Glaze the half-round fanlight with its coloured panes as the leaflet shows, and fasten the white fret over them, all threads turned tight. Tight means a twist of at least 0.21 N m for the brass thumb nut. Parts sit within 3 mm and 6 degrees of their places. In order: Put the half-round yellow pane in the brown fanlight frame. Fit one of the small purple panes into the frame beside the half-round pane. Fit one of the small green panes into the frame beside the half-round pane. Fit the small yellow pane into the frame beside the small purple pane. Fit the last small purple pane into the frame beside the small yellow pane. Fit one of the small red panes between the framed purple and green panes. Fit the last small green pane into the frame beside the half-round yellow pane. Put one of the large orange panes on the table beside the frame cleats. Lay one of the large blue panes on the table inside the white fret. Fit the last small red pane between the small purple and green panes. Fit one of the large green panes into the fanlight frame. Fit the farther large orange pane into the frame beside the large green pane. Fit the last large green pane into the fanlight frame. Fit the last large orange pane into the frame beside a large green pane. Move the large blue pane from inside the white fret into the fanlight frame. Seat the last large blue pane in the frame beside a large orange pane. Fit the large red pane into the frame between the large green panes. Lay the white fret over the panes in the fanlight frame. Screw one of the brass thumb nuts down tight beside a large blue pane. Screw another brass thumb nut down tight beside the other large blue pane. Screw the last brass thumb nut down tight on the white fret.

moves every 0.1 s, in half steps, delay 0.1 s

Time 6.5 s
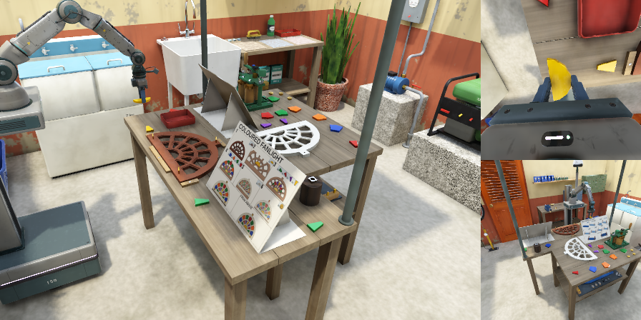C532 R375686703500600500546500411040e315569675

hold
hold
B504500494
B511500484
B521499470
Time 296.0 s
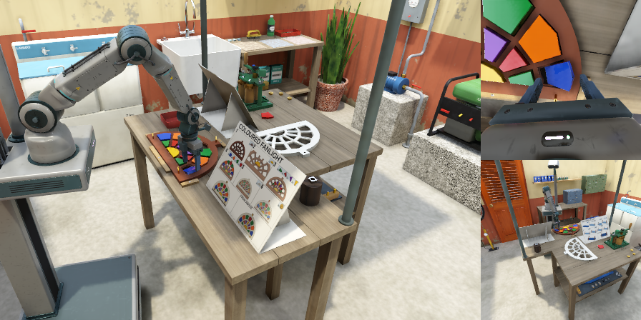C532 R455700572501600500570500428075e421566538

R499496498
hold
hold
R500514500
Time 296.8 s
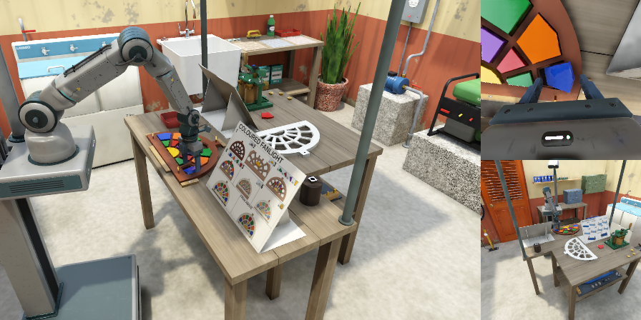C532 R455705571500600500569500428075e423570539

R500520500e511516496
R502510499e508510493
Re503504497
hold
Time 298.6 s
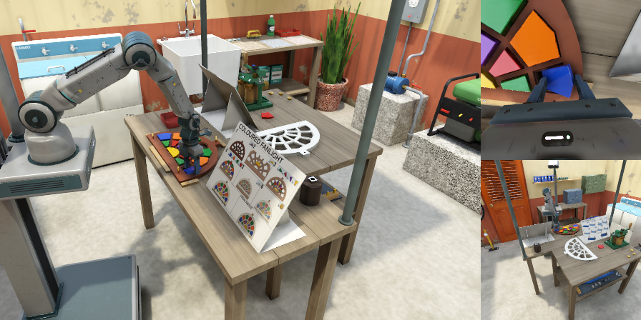C532 R456708571500600500569500428056e425573539

hold
R500500500
hold
R500492500
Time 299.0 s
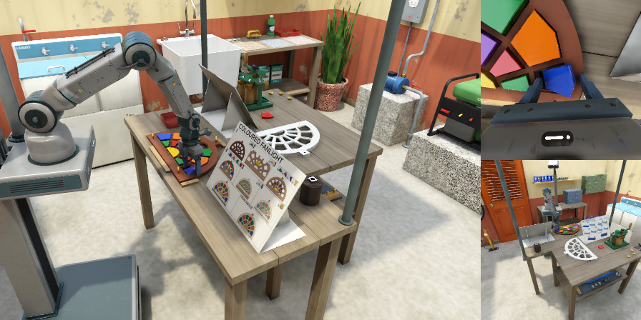C532 R456708571500600500569500428075e425573539

R498476501
R496460501
R498456501
R499466498
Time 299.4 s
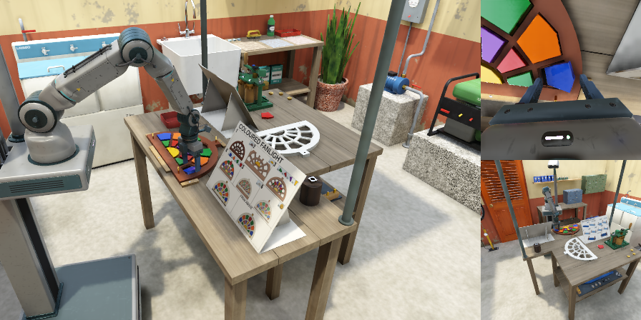C532 R455701572500600500569500428075e422568537

R500482500
hold
hold
hold
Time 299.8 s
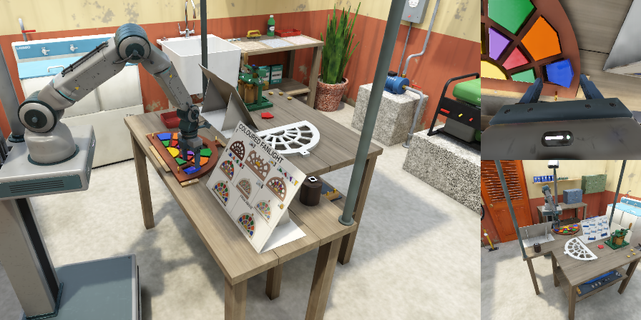C532 R455699572500600500569500428075e421566536

R501514502
R501530502
R501538502
R500534500
R500526500
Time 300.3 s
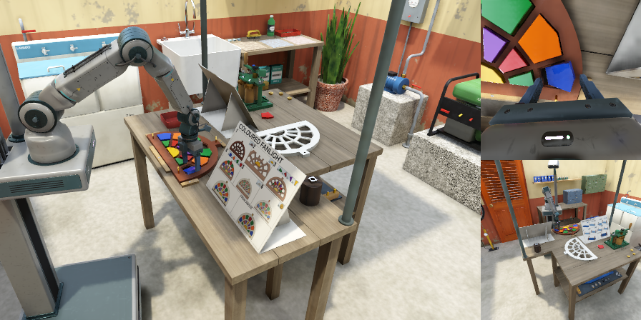C532 R455704572500600500569500428075e424571539

R500520500
hold
R500504500
hold
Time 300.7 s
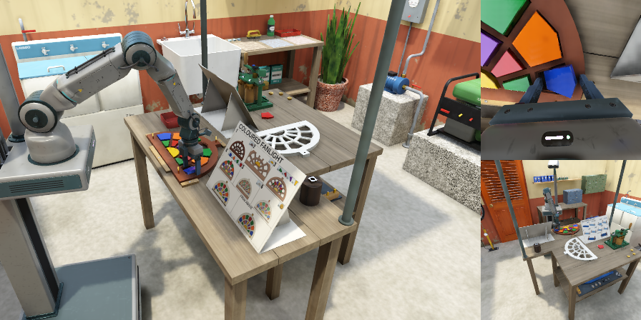C532 R455708572500600500569500428075e425573540

R500502500500500500480
hold
hold
hold
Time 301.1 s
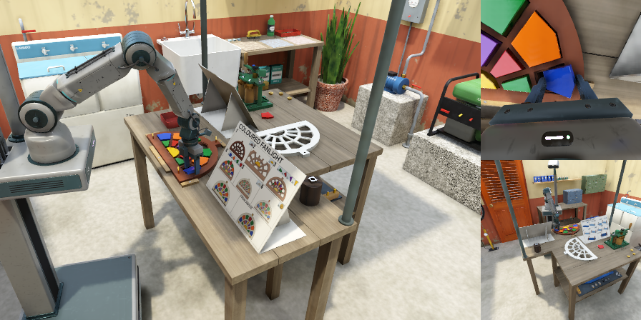C532 R456708571500600499569499428055e425573540

hold
hold
R500500500500500500500
hold
hold
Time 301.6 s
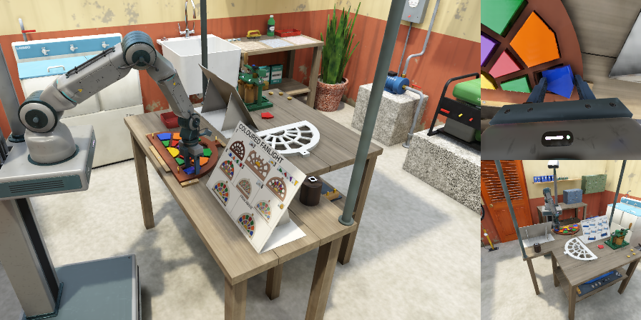C532 R456708571501600499569499428055e424572540

hold
R500500500500500500500
hold
hold
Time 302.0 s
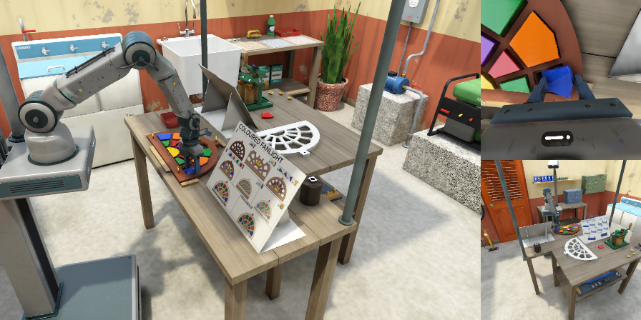C532 R456708571501600499569499428055e424573540

hold
R498500501500500500520
hold
R500500500
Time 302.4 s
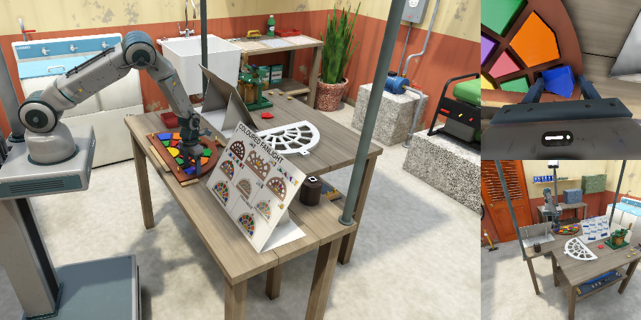C532 R456708571501600499569499428075e424572540

hold
R500496500
R497480503502500501500
R495462504
R496456501
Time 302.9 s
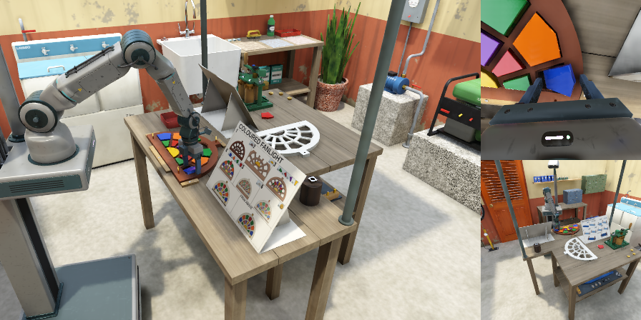C532 R455704572500600500569500428075e423570539

R499464502
R500480500
R499492498501500502500
hold
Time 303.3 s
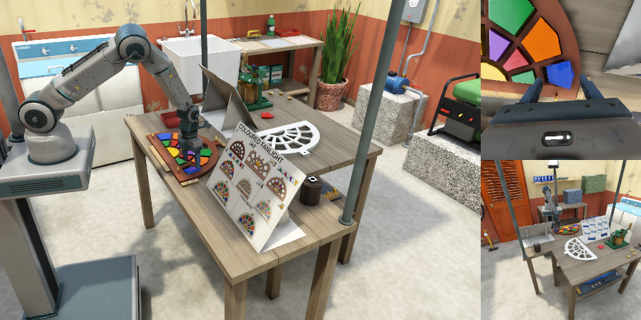C532 R455699572500600500569500428075e421566537

hold
R501500504505524494507
R503500503507550489500
R503498503509562487500
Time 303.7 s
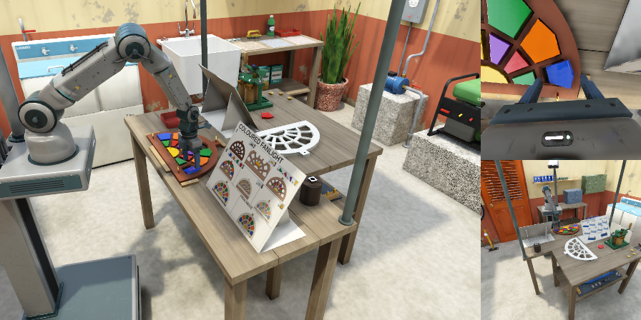C532 R456699572503600502556500417082e420565539

R502498501508564485500
R504498501505564484500
R504498499504562484500
R504496499504562484500
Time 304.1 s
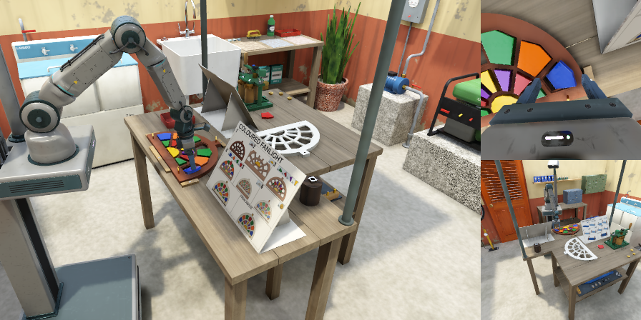C532 R456699572515599502515500401082e414562551

R504496499501562483500
R501496498499564484500
R501498498497564484500
R501498496495564485500
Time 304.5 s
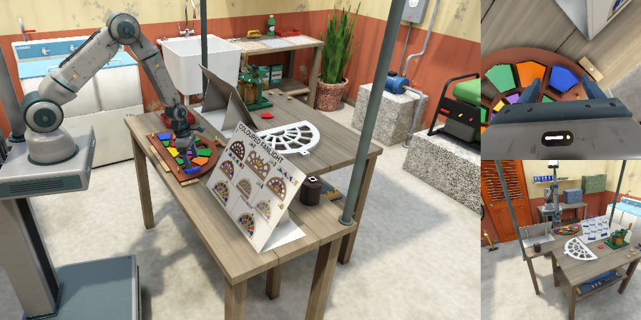C532 R457698571525597493470500405082e404562568

R501498496493562485500
R499498496490562486500
R499498496490558488500
R499498496493538492500
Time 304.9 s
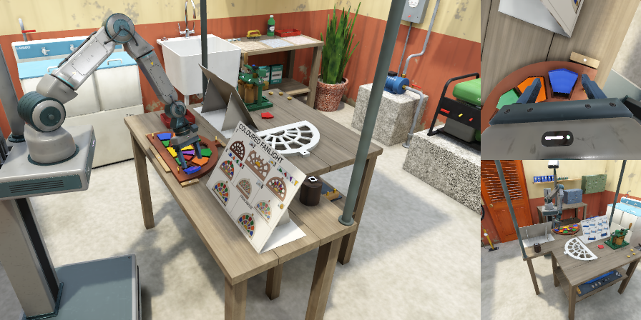C532 R457698570527594477436500423082e397566581

R499500496
hold
hold
hold
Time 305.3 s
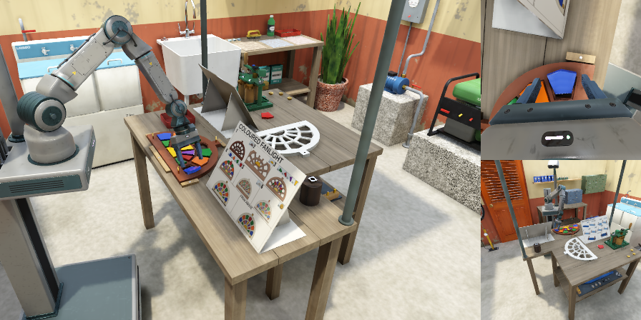C532 R457698570527592472428500431082e393569587

hold
R505510494
R509522489500502500500
R512530486
R510530486
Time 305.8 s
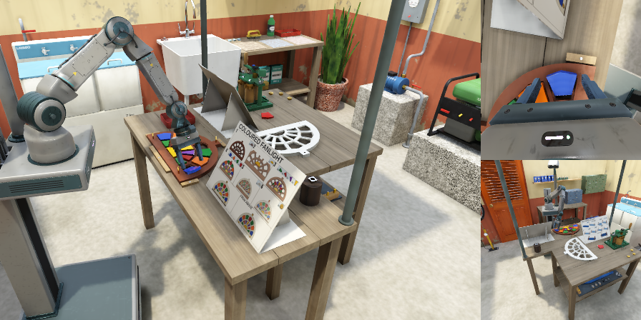C532 R458701568527592472427500431082e396572588

R505524490
R505518494
R503510497
hold
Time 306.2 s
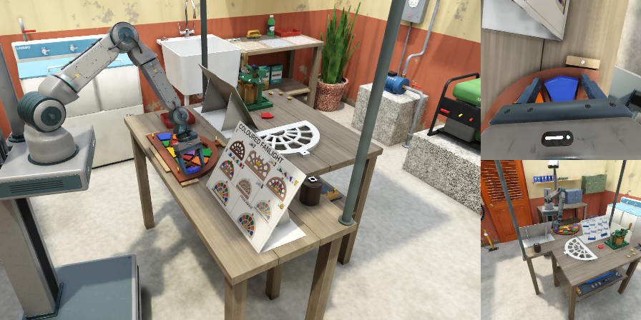C532 R459705566527592472427500431082e398576588

hold
R500498500500500500476
hold
hold
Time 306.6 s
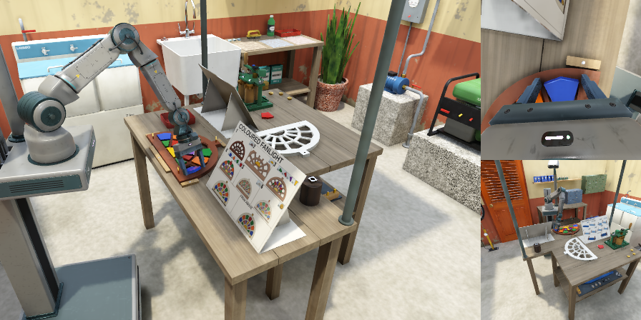C532 R459705566527592472427500431070e398576588

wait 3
R502496499
R501494498
R503488497502500501500
R501486498506500505500
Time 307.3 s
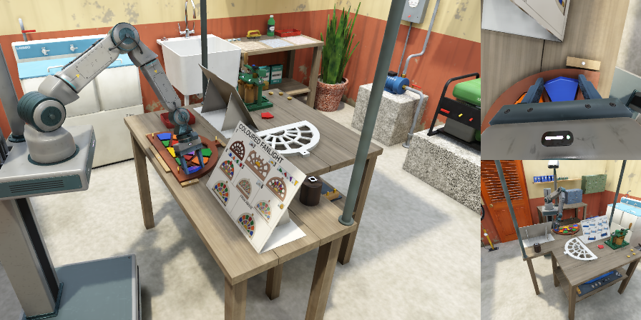C532 R460704566526592473427500431069e398575587

R501486498509500510500
R499488498515502514500
R498492501520502517500
R495496504523502520500
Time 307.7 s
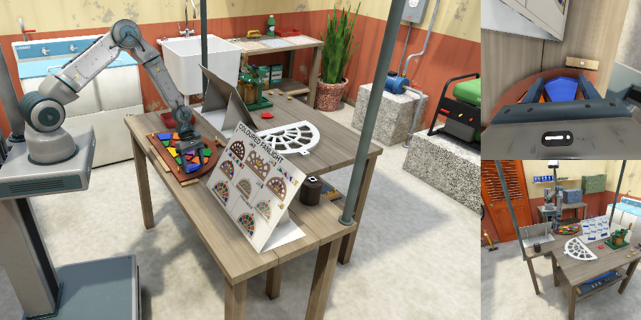C532 R460702566520596479427500432069e403570580

R492500507525500521500
R490504509523500520500
R492506509520500517500
R492506509514502512500
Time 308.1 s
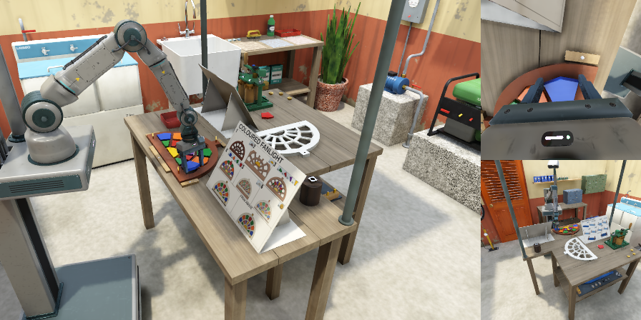C532 R458703568506600495427501432069e412567562

R495504504509502508500
hold
hold
hold
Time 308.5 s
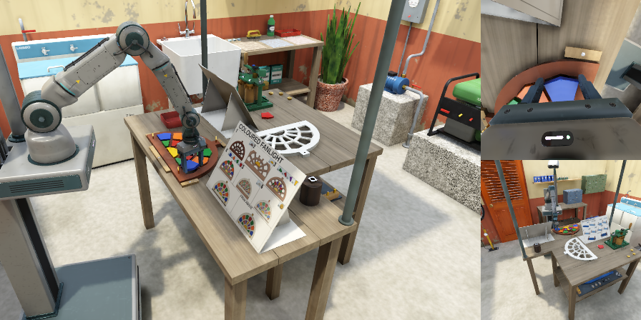C532 R457703569502600500426501433069e416567555

R500502500
R499506502502500501500
R499510502
R499510502504500501500
R499510502
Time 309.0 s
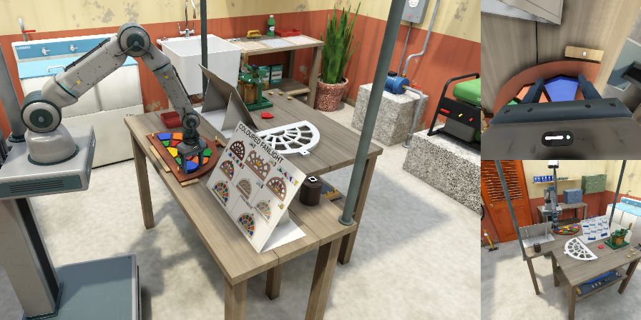C532 R457705569501600501426501433069e417568555

R498512501
R500512500
R500508500e508508493
R500504500500500500510
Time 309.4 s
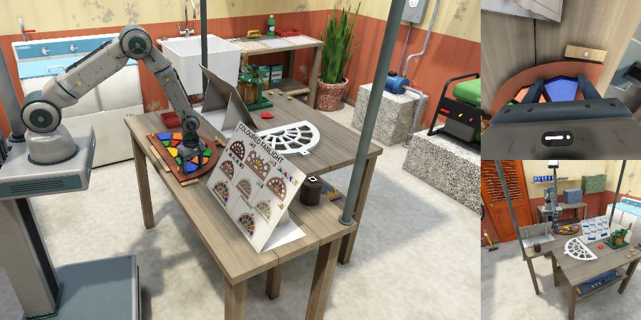C532 R457707569501600502426502433069e419570554

R500504500500500500505
hold
R500500500500500500500
hold
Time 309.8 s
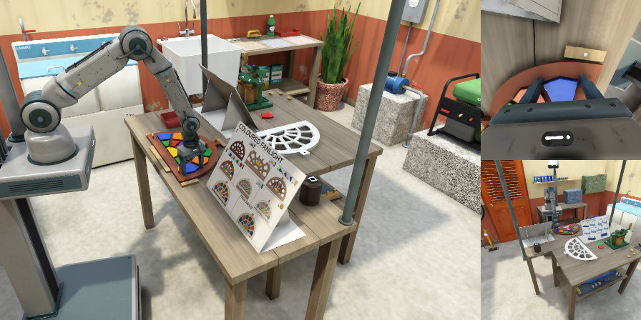C532 R457707569500600502426501433074e419570553

R500500500
hold
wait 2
R501476502
R501448504500498500500
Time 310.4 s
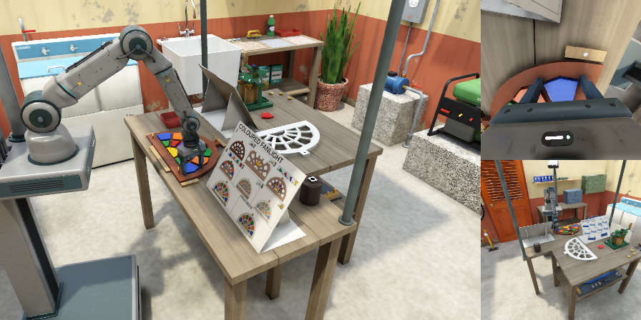C532 R457706569500600502426502433074e418569553

R509418514500492500500
R515402527500484500514
R524392543500476500500
R529392552498472501500
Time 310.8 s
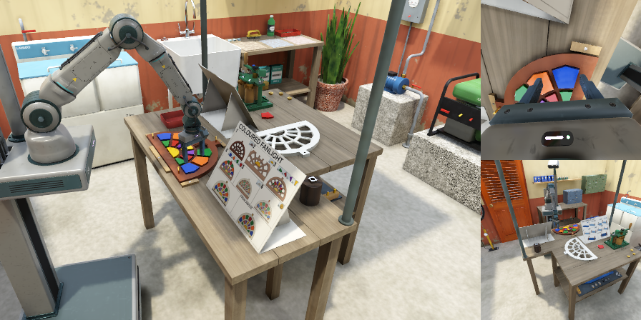C532 R459690573501600502431502427087e413561552

R533396561498468501500
R535400565498466501500
R535402567500464500500
R537402566500464500500
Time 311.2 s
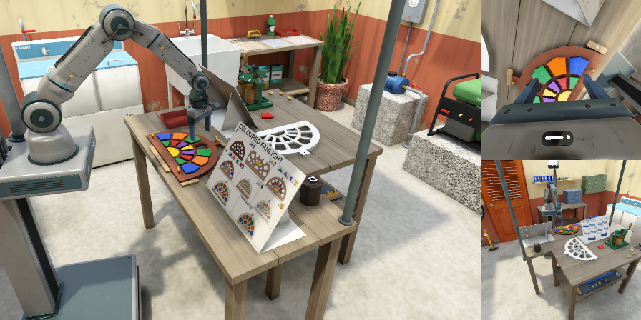C532 R467667587500600501452501412088e406554553

R537404566500464500500
R537406566498464501500
R535404567498464501500
R535404567500466500500
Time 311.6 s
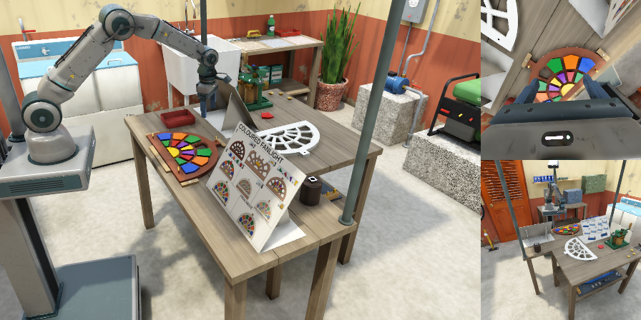C532 R474650599500600501473500404088e405555555

R534408563500472500500
R532416557500476500500
R529428552500482500500
R524442543500488500500
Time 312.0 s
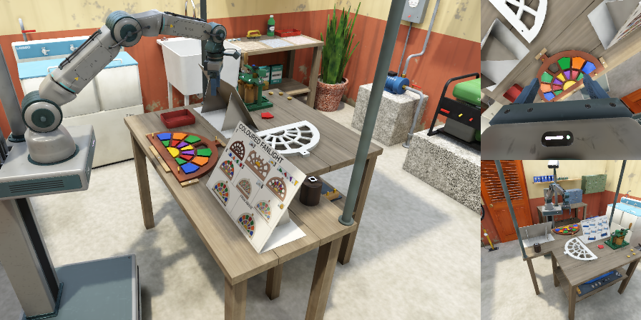C532 R481631611499600500493500400088e409561560

R514466525500494500500
hold
R502500499
hold
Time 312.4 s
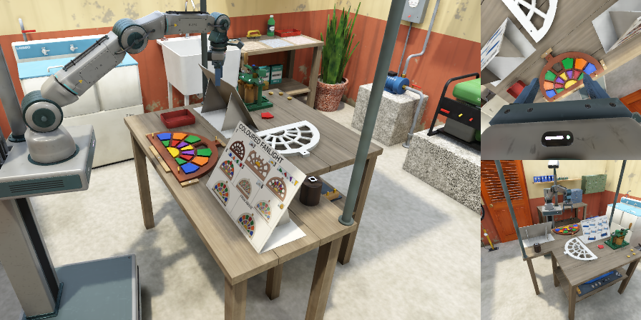C532 R483625616499600500497500400088e412567565

B500500501
B502500507
B507500520
R499500502 B512500537
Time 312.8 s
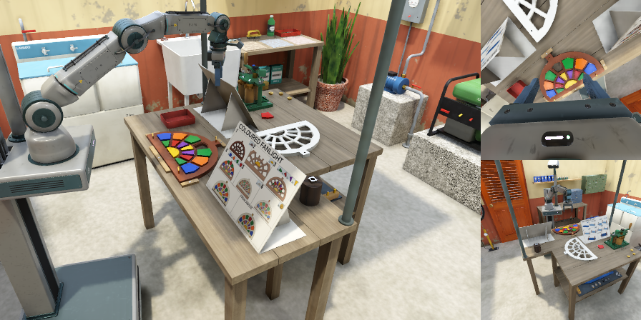C532 R482625619499600500498500400088e412567566

B516501551
R497500505 B520501562
R497498503499498498500 B523501570
B525502575
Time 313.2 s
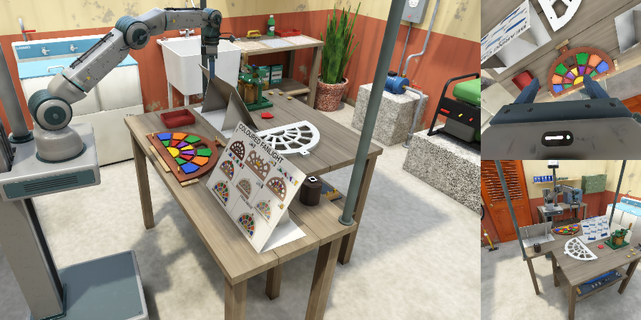C532 R471625646500600500516500401088e410567582

B525502578
B525502577
B523502571
B521501565
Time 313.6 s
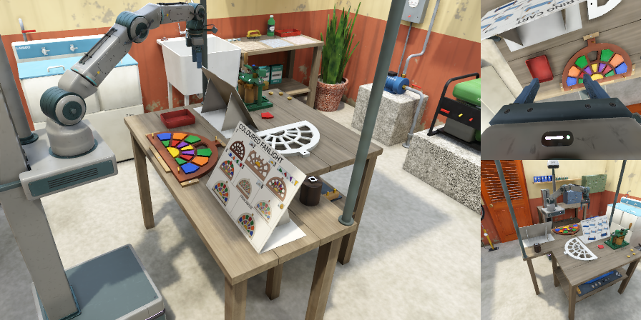C532 R449625678500600500537500407088e403567602

B518501555
R501498498 B514501543
B510501530
R503500497 B505500515
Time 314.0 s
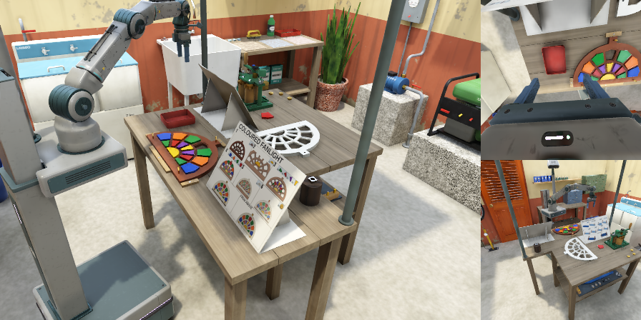C532 R433625694500600500549500413088e398567613

R503500497 B505500502
B512500494
R502500499 B524500488
B536500482
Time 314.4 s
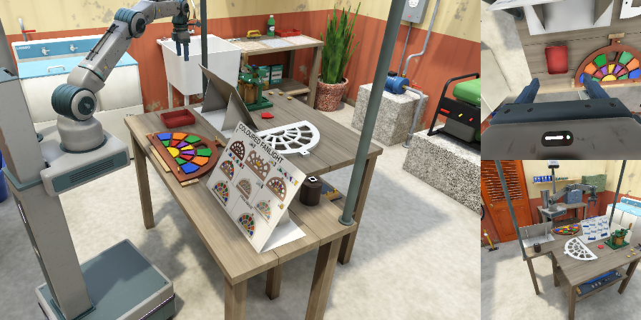C532 R437625697500600500549500413088e402567616

B546499476
R504500499500502500500 B555499472
B561498469
R502500501 B567498467
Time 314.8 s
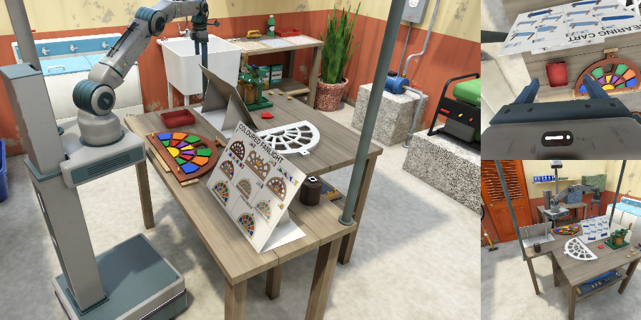C532 R464625705500600500542500409088e422567627

B570497465
B572497467
B572497467
B569498470
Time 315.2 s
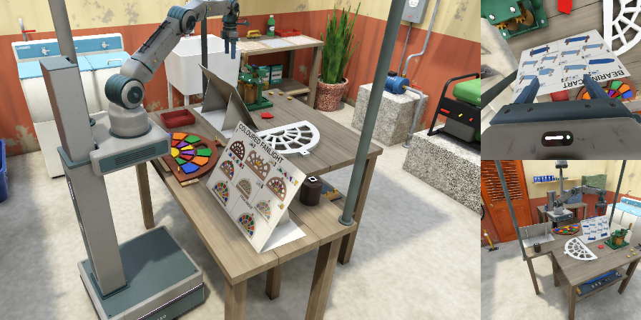C532 R501625713500600500533500406088e452567639

B565498471
B558498473
B551498476
B542499482
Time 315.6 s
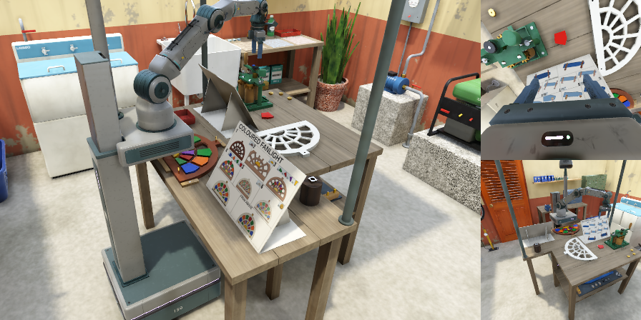C532 R530625717500600500526500403088e473567646

R496500499 B531499488
B520499493
hold
hold
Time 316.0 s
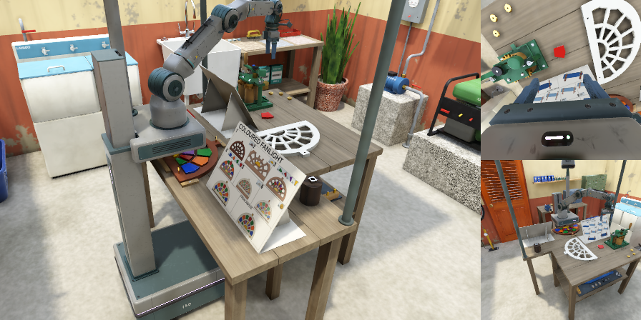C532 R545625719500600500522500403088e488567651

hold
hold
hold
hold
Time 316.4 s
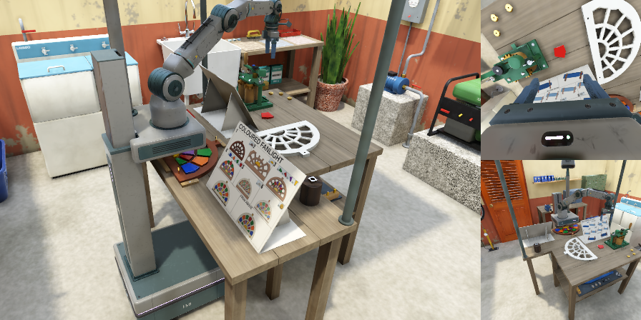C532 R544625719500600500523500403088e488567651

hold
R500520500 B500500500
R502542501
R502570501
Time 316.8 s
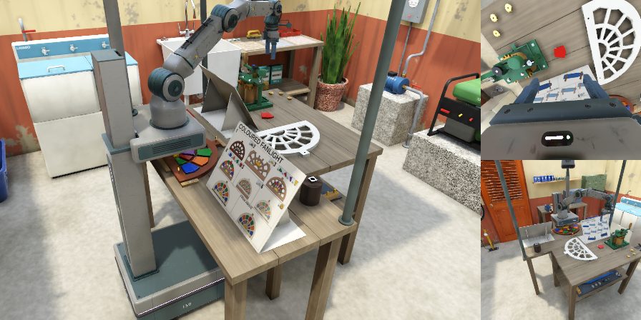C532 R544629719500600500523500403088e488567651

R502588501
R501610502
R503618503
R503624503
